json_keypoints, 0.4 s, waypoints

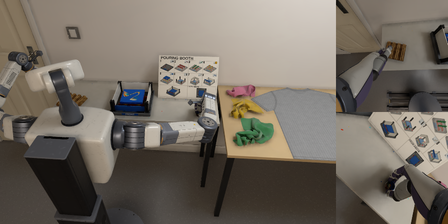R 631 -511 816, 0 0 -100, 97 26 0, 25, tips 15 26 124, 24 66 126, 6 66 126, -10 43 56, -22 41 51. L 540 393 1053, -24 -49 -84, -85 -31 42, 29, tips 56 -104 74, 27 -143 97, 5 -154 102, -18 -145 98, -40 -122 85. Base. Camera -581 -413 1846, 76 7 -65, 8 -100 -1
{"right": {"points": [630.5, -510.5, 936.0, 609.2, -516.6, 815.9, 652.9, -505.0, 816.1], "thumb": [15.1, 25.8, 124.5], "index": [23.8, 65.8, 125.7], "middle": [6.1, 66.4, 125.7], "ring": [-10.1, 43.3, 55.8], "little": [-22.1, 41.5, 50.5]}, "left": {"points": [568.4, 451.6, 1153.6, 519.2, 385.1, 1063.2, 561.2, 400.4, 1042.5], "thumb": [55.5, -104.1, 74.2], "index": [26.6, -143.2, 97.3], "middle": [4.7, -153.6, 101.6], "ring": [-17.7, -144.7, 97.5], "little": [-39.6, -122.3, 85.1]}, "base": [0.0, 0.0, 0.000]}

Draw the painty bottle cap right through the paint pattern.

{"right": {"points": [629.6, -509.3, 947.3, 602.0, -517.5, 827.2, 658.5, -502.6, 827.4], "thumb": [15.3, 17.4, 124.3], "index": [24.0, 74.7, 125.3], "middle": [6.1, 75.5, 125.4], "ring": [-10.1, 42.4, 57.2], "little": [-21.2, 41.0, 51.8]}, "left": {"points": [568.4, 450.6, 1153.5, 519.9, 384.4, 1062.7, 561.2, 399.7, 1042.4], "thumb": [55.6, -104.4, 74.4], "index": [26.4, -142.8, 97.6], "middle": [4.1, -153.0, 102.4], "ring": [-18.0, -144.3, 97.4], "little": [-39.7, -122.6, 85.2]}}
